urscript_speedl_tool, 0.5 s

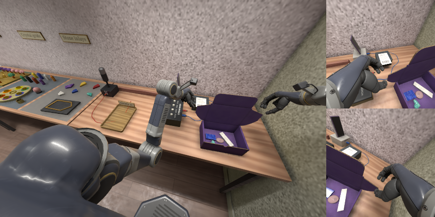R 521 387 390, -24 97 5, 20 0 98, 30, tips 15 25 124, 23 69 125, 6 70 125, -10 40 67, -22 39 60. L 169 413 462, 57 81 -12, -20 0 -98, 30, tips 15 -24 124, 24 -69 126, 6 -69 125, -10 -40 66, -22 -39 59. Base. Head 30 44. Camera 627, 0 70 71, 100 0 0

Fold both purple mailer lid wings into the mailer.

speedl(in_tool([-0.001, 0.007, 0.003, 0.01, 0.01, 0.00]), a=5) # right
rq_move(176) # right
set_thumb([0.000, 0.000, 0.000]) # right
set_index([0.000, 0.000, 0.000]) # right
set_middle([0.000, 0.000, 0.000]) # right
set_ring([0.000, 0.000, 0.000]) # right
set_little([0.000, 0.000, 0.000]) # right
speedl(in_tool([0.001, -0.006, 0.004, 0.00, 0.00, 0.00]), a=5) # left
rq_move(176) # left
set_thumb([0.000, 0.000, 0.000]) # left
set_index([0.000, 0.000, 0.000]) # left
set_middle([0.000, 0.000, 0.000]) # left
set_ring([0.000, 0.000, 0.000]) # left
set_little([0.000, 0.000, 0.000]) # left
set_base([0.000, 0.000, 0.000])
set_head([0.00, 0.00])
